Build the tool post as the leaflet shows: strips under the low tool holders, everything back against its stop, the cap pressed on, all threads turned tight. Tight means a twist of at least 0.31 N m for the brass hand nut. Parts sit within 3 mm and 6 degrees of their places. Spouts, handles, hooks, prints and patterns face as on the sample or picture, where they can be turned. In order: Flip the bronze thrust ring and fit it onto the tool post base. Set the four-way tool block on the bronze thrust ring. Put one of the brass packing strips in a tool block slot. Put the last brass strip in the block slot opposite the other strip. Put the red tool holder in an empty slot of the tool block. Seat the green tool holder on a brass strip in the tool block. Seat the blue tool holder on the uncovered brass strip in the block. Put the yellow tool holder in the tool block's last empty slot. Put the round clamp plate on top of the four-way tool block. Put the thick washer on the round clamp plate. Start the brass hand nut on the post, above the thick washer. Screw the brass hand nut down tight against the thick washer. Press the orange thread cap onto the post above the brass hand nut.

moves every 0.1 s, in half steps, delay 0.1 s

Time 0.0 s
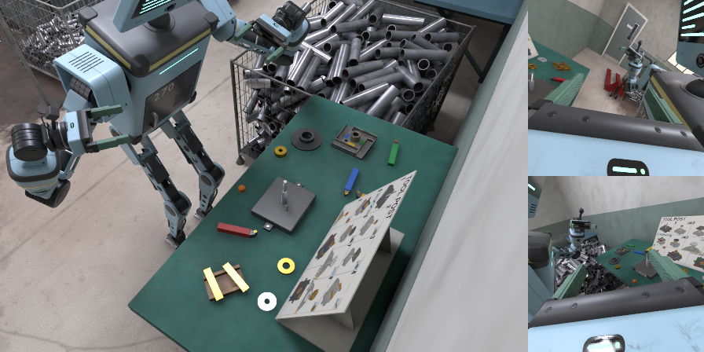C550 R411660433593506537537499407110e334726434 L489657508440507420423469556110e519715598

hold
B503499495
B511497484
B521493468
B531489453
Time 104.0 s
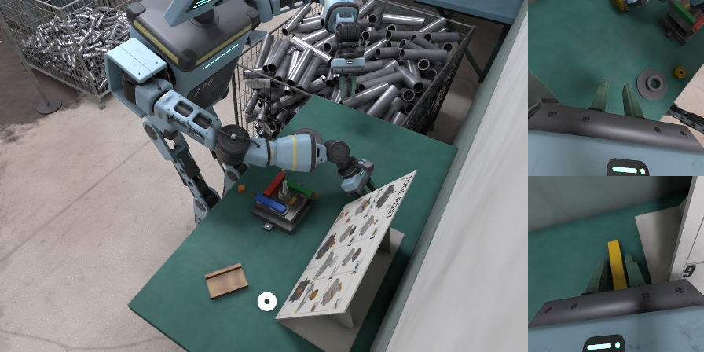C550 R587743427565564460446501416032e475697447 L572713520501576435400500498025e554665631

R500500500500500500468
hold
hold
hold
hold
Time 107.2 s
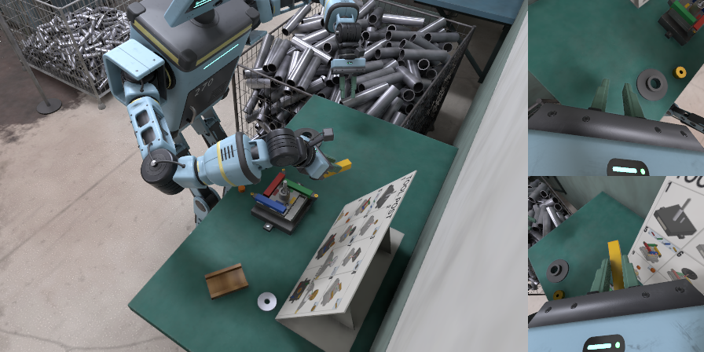C550 R545692422569564534544500410020e436683410 L572714520501576435400500498025e554665631

R428500489500452500500
R428502489502454501500
R436514491502458501500
R444532491500464500500
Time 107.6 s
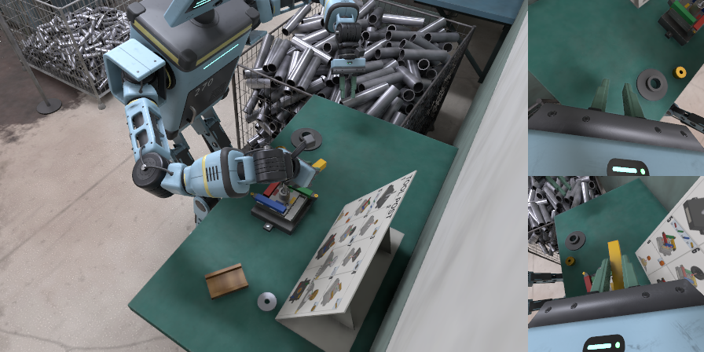C550 R529693420554564555572499431020e430684409 L572714520501576435400500498025e554665631

R458558493500474500500
R470582495502482501500
R484596497
R496598499
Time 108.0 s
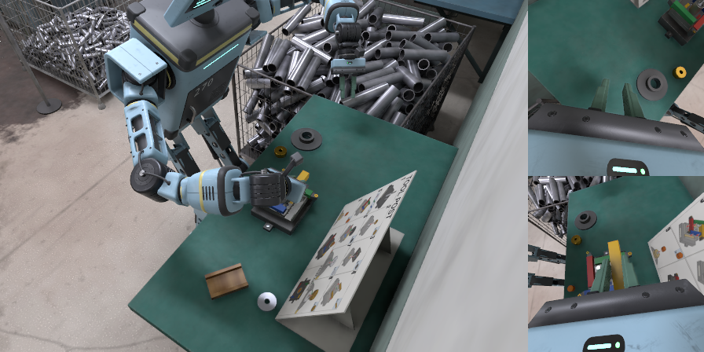C550 R521707419543564564583499445020e428689409 L572714520501576435400500498025e554665631

R500588500
R500572500
R500548500
R500528500
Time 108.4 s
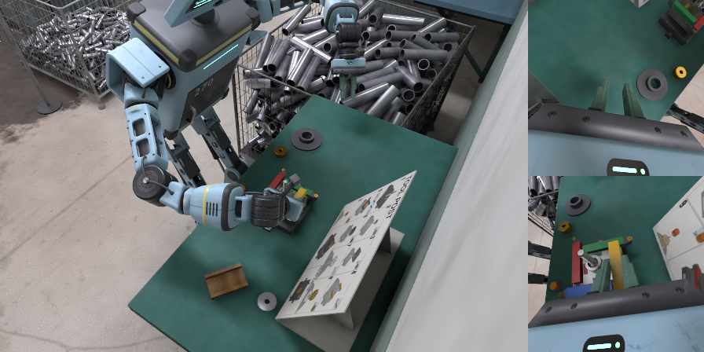C550 R521725419543564564583500445020e426698411 L572714520501576435400500498025e554665631

R500510500
R498502499
hold
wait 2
R498498499500498500500
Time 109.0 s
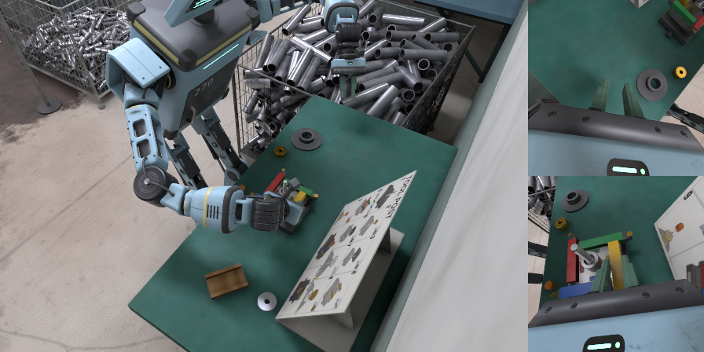C550 R521728419543564564583500444020e426699412 L572714520501576435400500498025e554665631

hold
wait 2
R500500500
R500504500
R498506499
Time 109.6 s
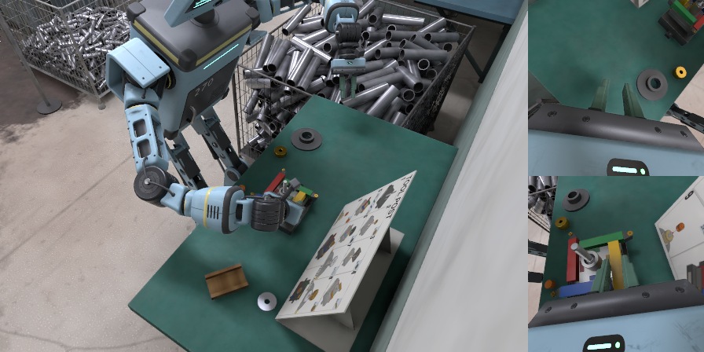C550 R521728419542564564584499445020e427699412 L572714520501576435400500498025e554665631

R498508499
R500508500
R502508501
R501504502
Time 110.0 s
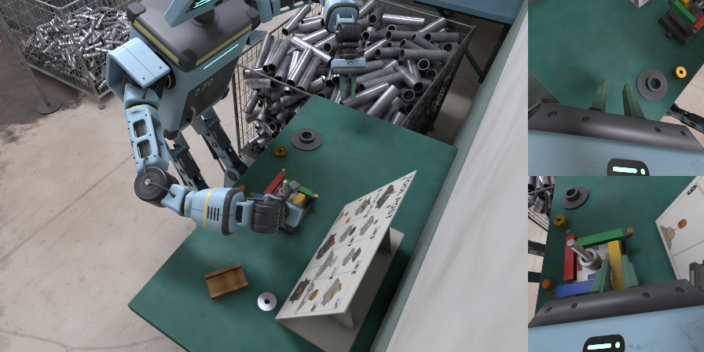C550 R521730419542564564584500445020e427700412 L572714520501576435400500498025e554665631

R501502504
hold
R499500502500500500510
R500500500500500500505
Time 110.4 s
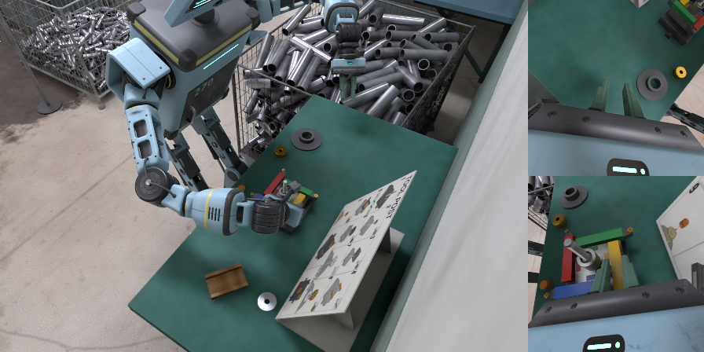C550 R522731419543564564584499445020e427701412 L572714520501576435400500498025e554665631

hold
hold
hold
hold
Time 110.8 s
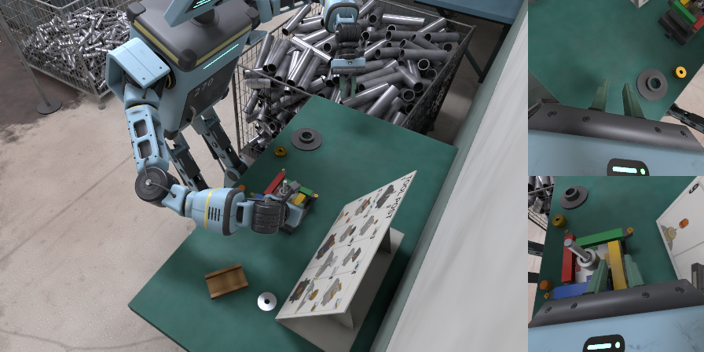C550 R522731419543564564584499445030e427701412 L572714520501576435400500498025e554665631

hold
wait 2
R500490500
R500478500
R500456500
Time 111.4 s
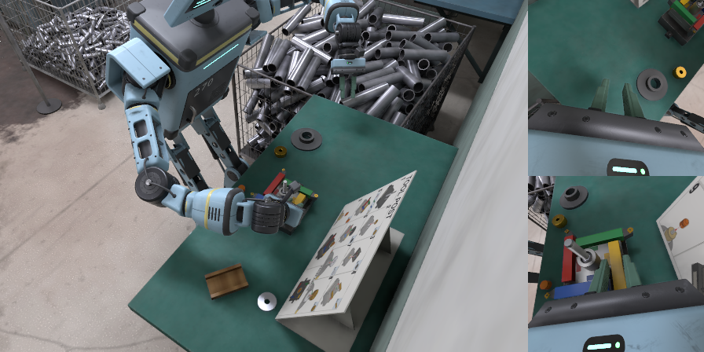C550 R522731419543564564584500445025e427700412 L572714520501576435400500498025e554665631

R500440500
R503428509500502500500
R506428523498506501540
R508448542497510503540
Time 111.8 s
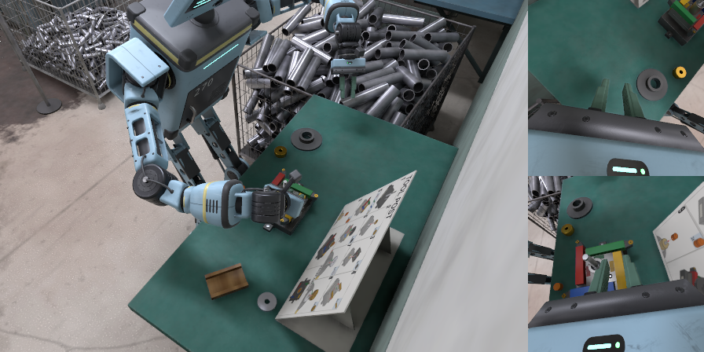C550 R522718420543564564583499445025e427696411 L572714520501576435400500498025e554665631

R513472560497514503539
R516498578494518505500e487498496
R519514589493522504500e490500497
R520522594494524505500
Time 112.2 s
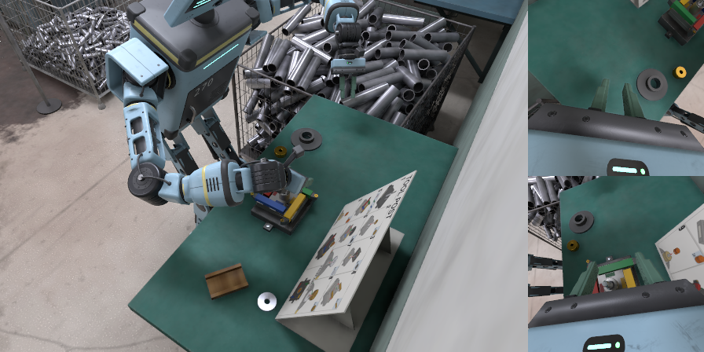C550 R525712432547567557577500436070e424694409 L572714520501576435400500498025e554666631

R519524596494524505500
R519526596494524506500
R519524596496524507500
R520524594496524507500
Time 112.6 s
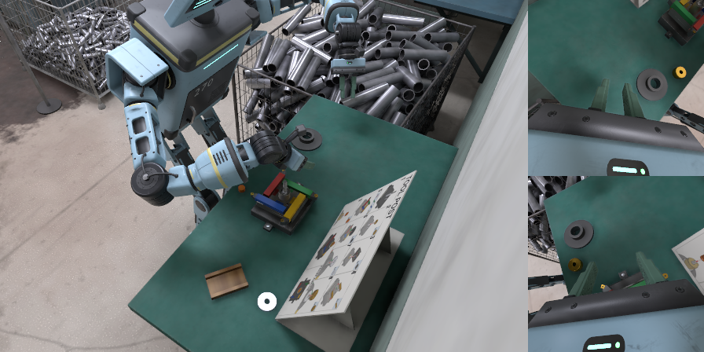C550 R529717453553572544564499424070e427695410 L572714520501576435400500498025e554666631

R520526594496524507500
R518526593496524507500
R518524593496524507500
R517524595498524508500
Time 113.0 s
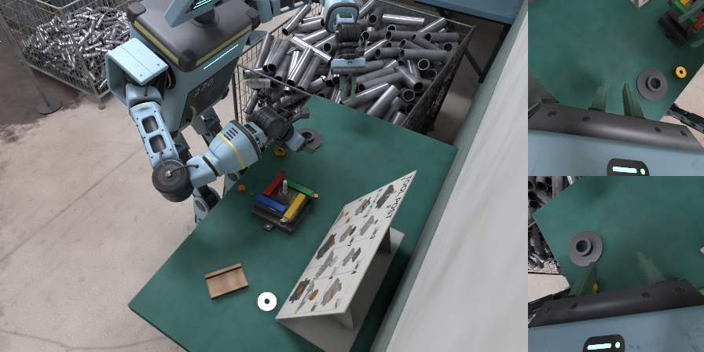C550 R533723474556576532550500413070e439697415 L572714520501576435400500498025e554666631

R517524595498524508500
R517524589498522508500
R516524578498520506500e565510560
R511526560499516504500
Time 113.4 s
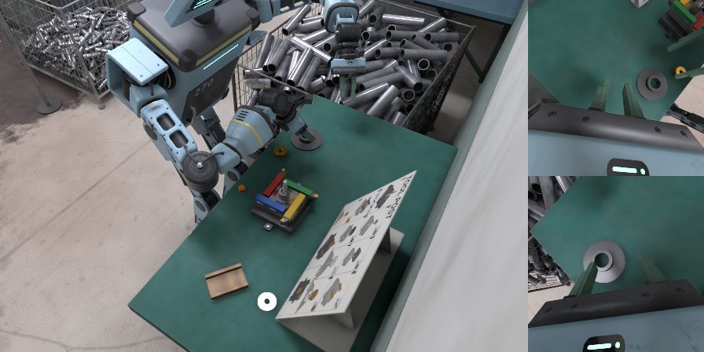C550 R537728495556580521534500406070e456701427 L572714520501576435400500498025e554666631

R507528540499510504500
R502528520
R501522504500502500500
R498514499
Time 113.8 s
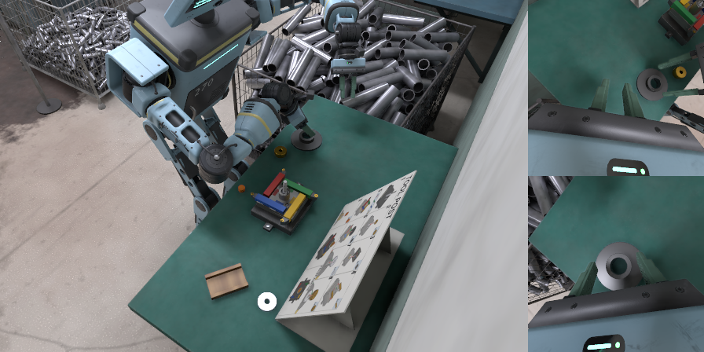C550 R539734504555582516527500404070e463704435 L572714520501576435400500498025e554666631

hold
hold
hold
R500508500
R500516500
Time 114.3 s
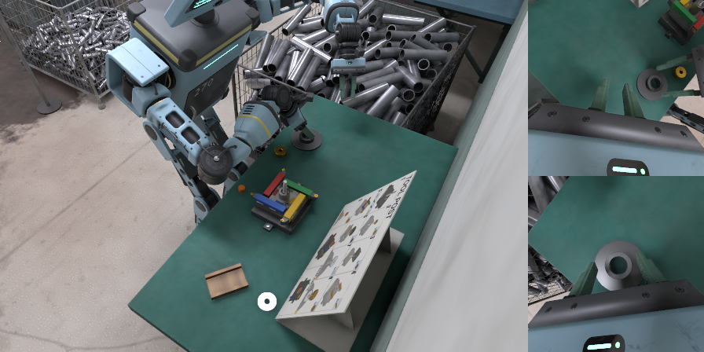C550 R539736504556582515526500403070e463705436 L572714520501576435400500498025e554666631

R500528500
R500534500
R500532500
R500522500
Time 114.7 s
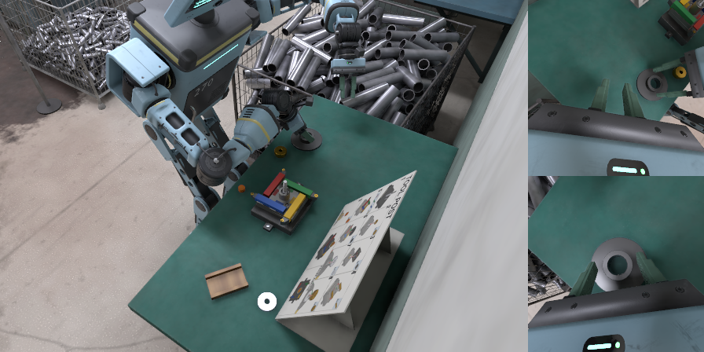C550 R539741504555582515526500403070e461708436 L572714520501576435400500498025e554666631

R500512500
hold
hold
R500500500500500500460
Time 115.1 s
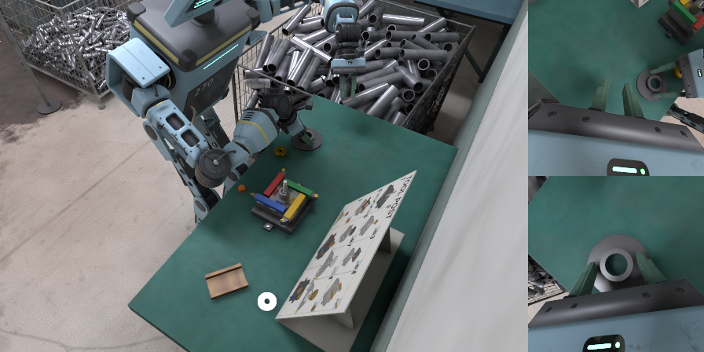C550 R539745504556582515526500403070e460710436 L572714520501576435400500498025e554666631

R500500500500500500460
R500500500500500500460
R500500500500500500460
R500500500500500500490
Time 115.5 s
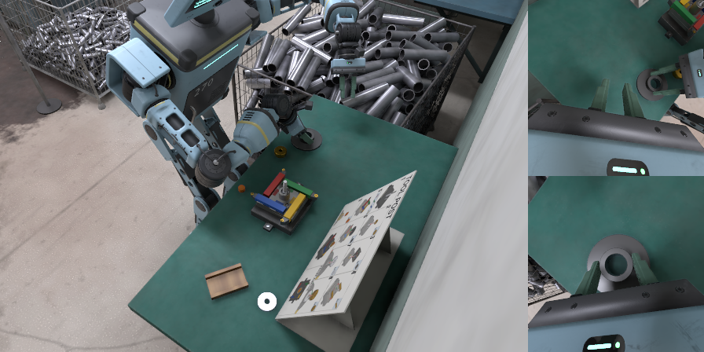C550 R539745504556582515526500403055e460710436 L572714520501576435400500498025e554666631

R500500500500500500490
R500500500500500500490
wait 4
R500490500
R501478498
R500456494500502500500
R496442484501504498500
R487438460501512498500
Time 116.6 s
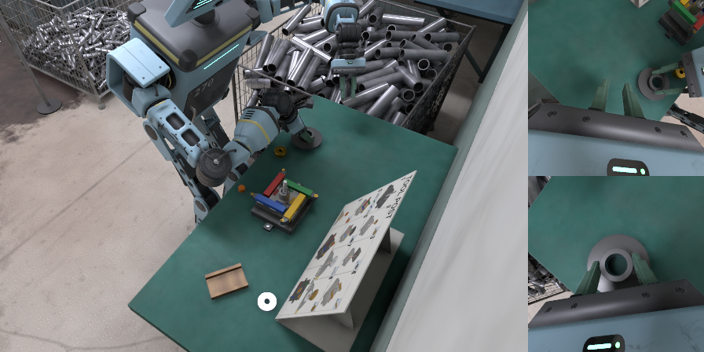C550 R539741503555582515525500403055e461708436 L572714520501576435400500498025e554666631

R479446437501518498500e477472459
R474450419501522498500e466472454
R473454410500526500500e458476454
R472452408500528500500e455476455
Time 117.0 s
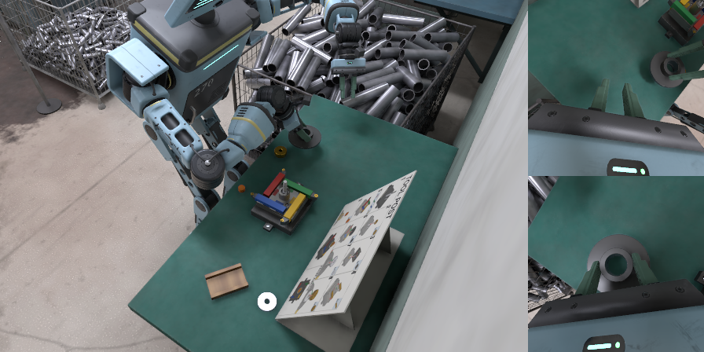C550 R535730491557582508514501401055e457702428 L572714520501576435400500498025e554666631

R472452408501528498500e455476457
R472452406499528498500e452474458 Le501494498
R472452406499528498500e451472462
R470452405501528498500e450472464
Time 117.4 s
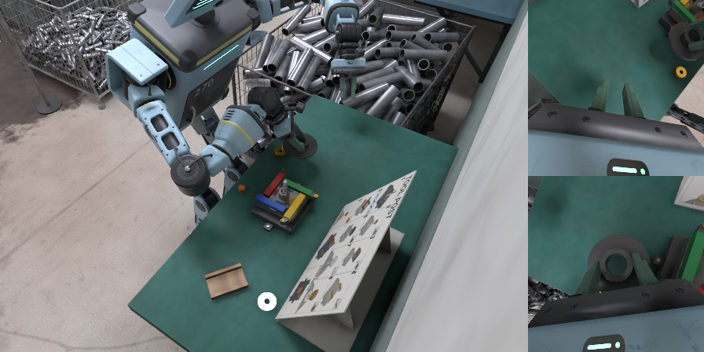C550 R529721471557582497493501400055e447697419 L572714520501576435400500498025e554665631

R470454407500528500500e452470466
R472452408498528499500
R472450408498528499500
R471456412500528500500
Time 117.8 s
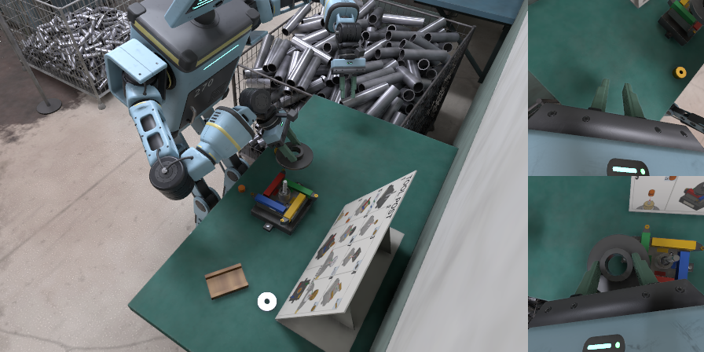C550 R522711451555582485472501404055e437691412 L572713520501576435400500498025e554665631

R473458417501526498500
R477472430499520498500
R481486446498516499500
R487512467500510500500
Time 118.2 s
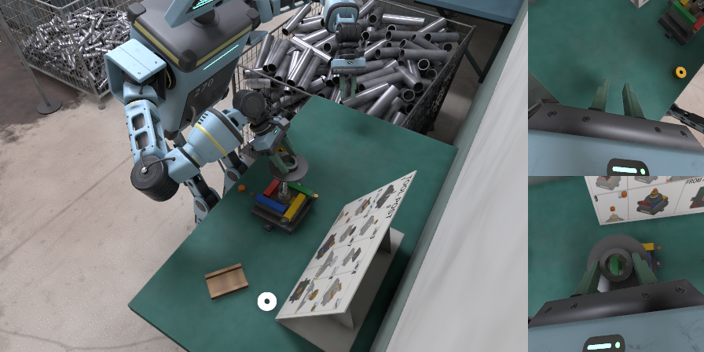C550 R516704433552582475455501411055e428687408 L572714520501576435400500498025e554665631

R495530484501506498500
R497532495
R498518499498500499500
R498506501
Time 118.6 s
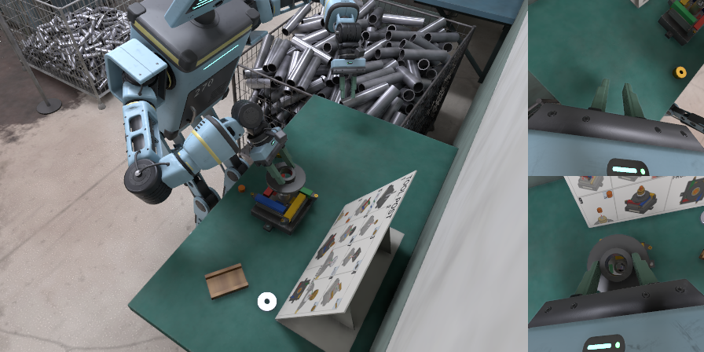C550 R515709428550582472450501413055e423690408 L572714520501576435400500498025e554665631

hold
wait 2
R499496502
hold
R499500504
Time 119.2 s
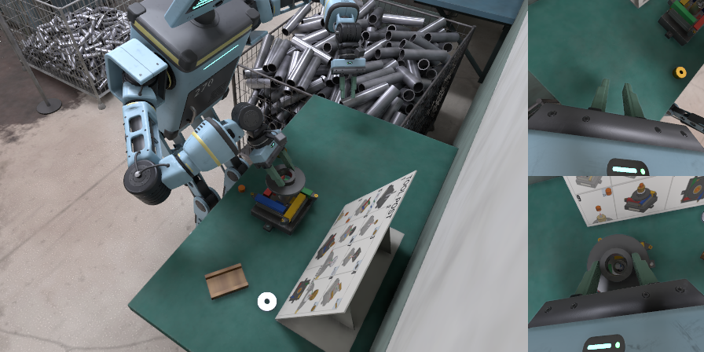C550 R515711428550582472450501413055e423690408 L572714520501576435400500498025e554665631

R499506502
R499518502
R498528501
R497534503e489510501
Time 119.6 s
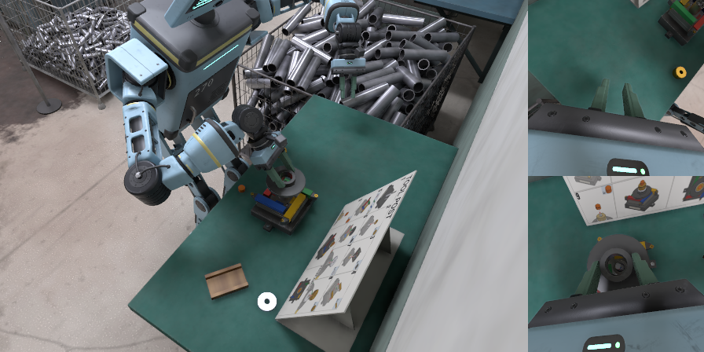C550 R515714428550582472450501413055e423692408 L572714520501576435400500498025e554665631

R498532501e489510501
R498528501e491512501
R498524501e493512502
R499516502e496508501
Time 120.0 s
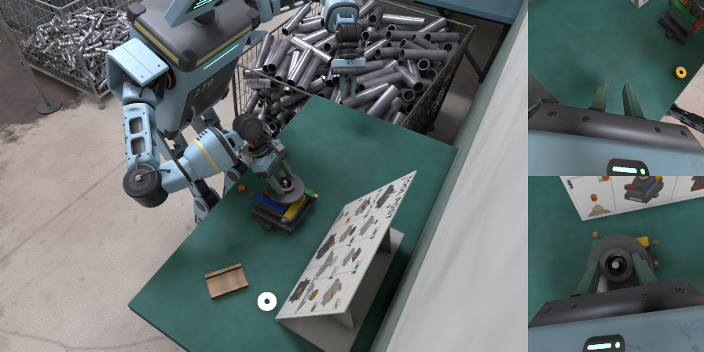C550 R515722428550582472450501413055e421695409 L572714520501576435400500498025e554665631

R500512500e496506501
R498512501e496506501
R499512502e496506501
R499508502e496504501
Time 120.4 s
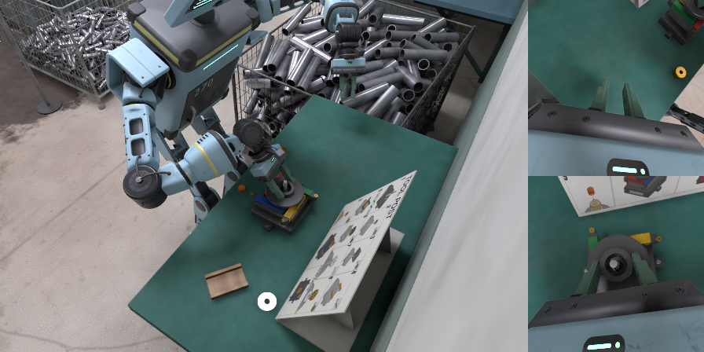C550 R515726428550582472450501413055e420697409 L572714520501576435400500498025e554665631

R500508500501500498510e498502501
R500506500500500500507
hold
hold
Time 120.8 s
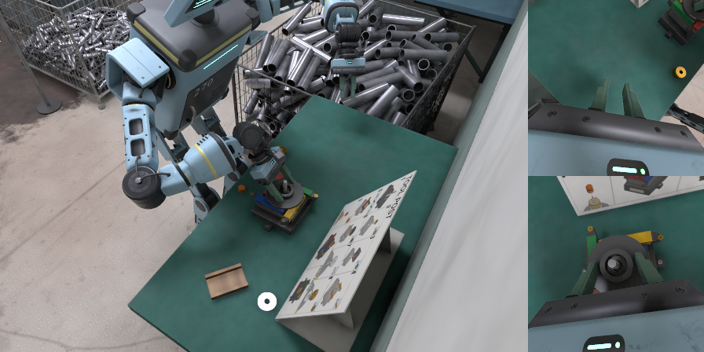C550 R515728428551581472450501413063e419697409 L572714520501576435400500498025e554665631

hold
hold
hold
R500490500
R500478500
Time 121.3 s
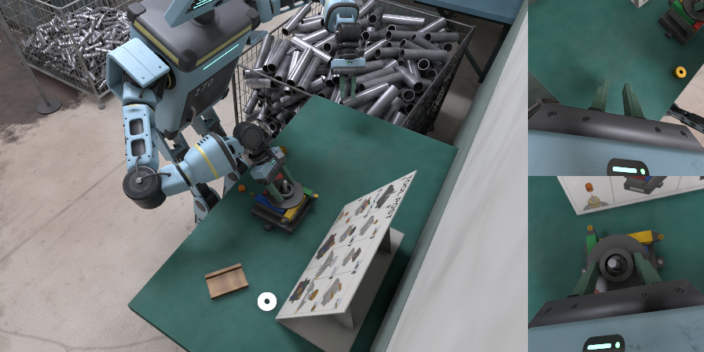C550 R515728428550582472450501413062e420697409 L572714520501576435400500498025e554665631

R500458500
R499444496
R497438482500504500500
R495448467500506500503
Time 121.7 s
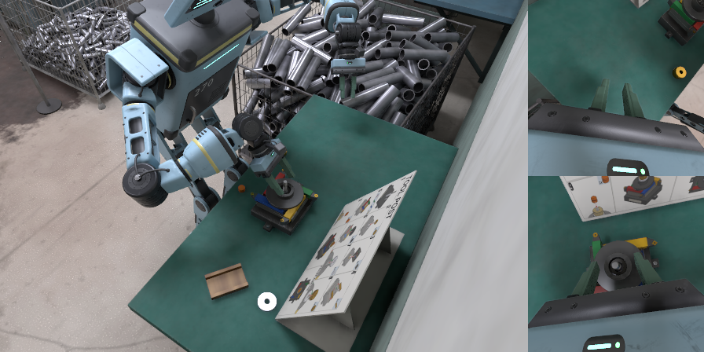C550 R515718427550582472450501413062e421694409 L572714520501576435400500498025e554665631

R492468445499510498500
R487492425499514498500
R483510411499518498500
R482520402499520498500
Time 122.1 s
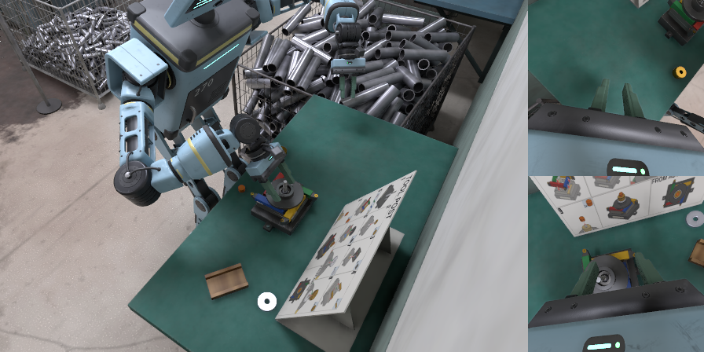C550 R512713414549581467443501418065e417690407 L572714520501576435400500498025e554665631

R481524398499520498500e461496497
R481524398497518497500e465496498
R482524400497518497500e473500498
R482526400497520497500e481502500
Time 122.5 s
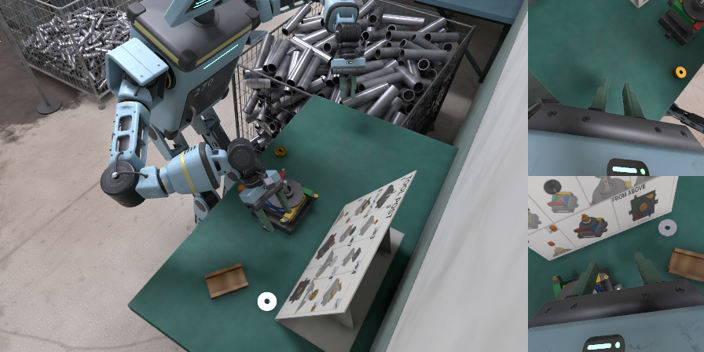C550 R508718392545579459431501427065e409690407 L572714520501576435400500498025e554665631

R481524398497520497500
R480524400497520497500
R480526400496520499500
R482524402497518497500
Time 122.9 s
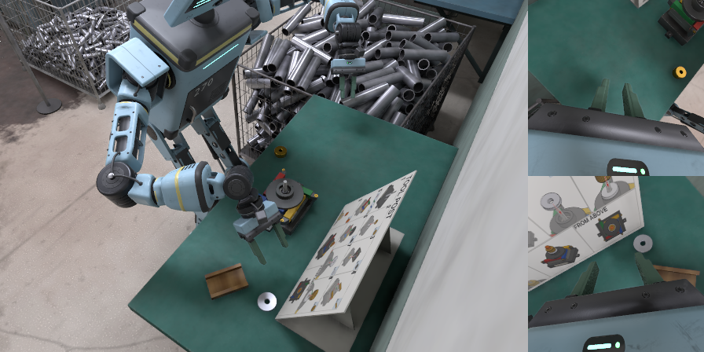C550 R503724370539578451421501439065e406691407 L572714520501576435400500498025e554665631

R483524411499516498500
R485528424498514499500
R490536449496510499500
R496546472498506499500
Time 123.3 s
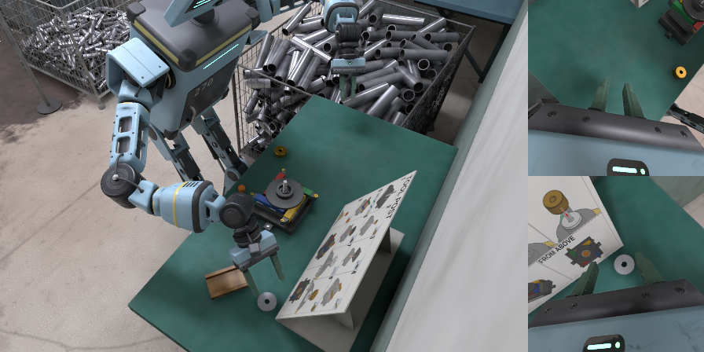C550 R500730351534577446415501448065e408692407 L572714520501576435400500498025e554665631

R499538489
R499526498
R500512500
hold
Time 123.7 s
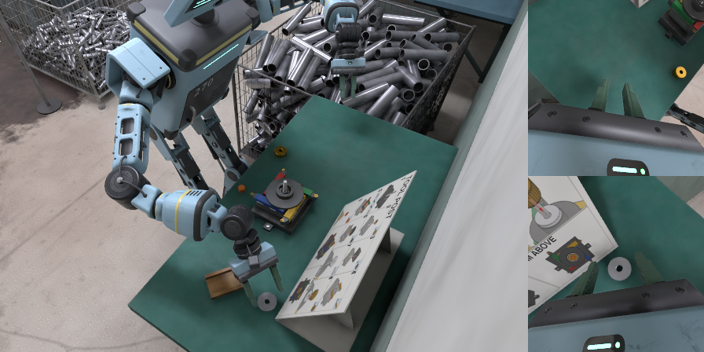C550 R499737349533576445414501449065e409695408 L572714520501576435400500498025e554665631

hold
hold
R498508499
R498518499500502500500
R498530499
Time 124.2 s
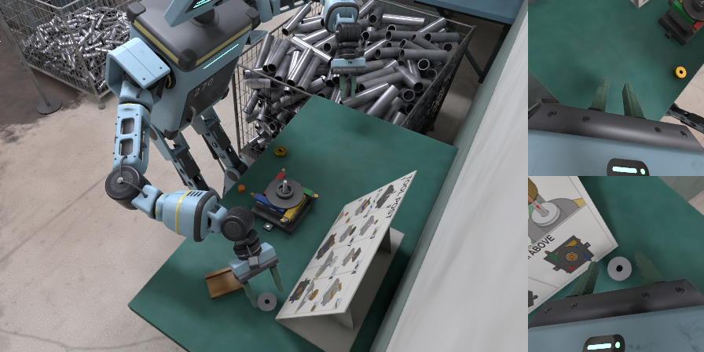C550 R499738349533576445414501450065e409696408 L572714520501576435400500498025e554665631

R500536500
R501532502
R501524502
R500512500
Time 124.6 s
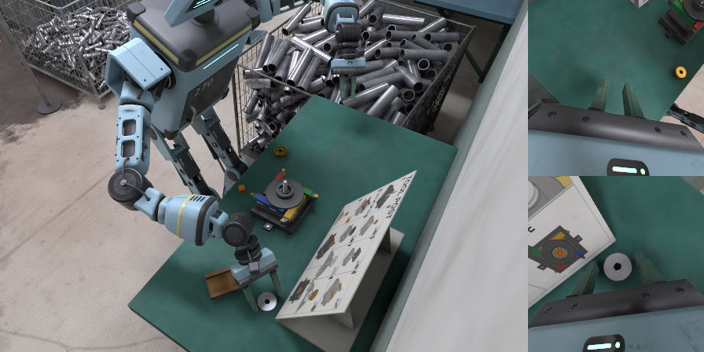C550 R499745349533576445413501450065e410698409 L572714520501576435400500498025e554665631

hold
hold
R500500500500500500460
R500500500500500500460
R500500500500500500460
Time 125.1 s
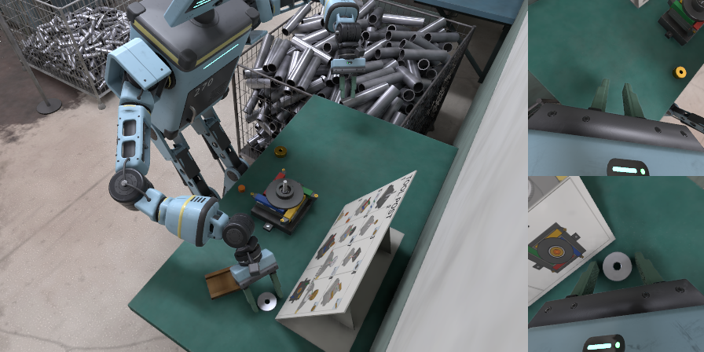C550 R499746349533576445413501450058e410699409 L572714520501576435400500498025e554665631

R500500500500500500490
R500500500500500500490
R500500500500500500490
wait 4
R500490500
R500478500
R500458500
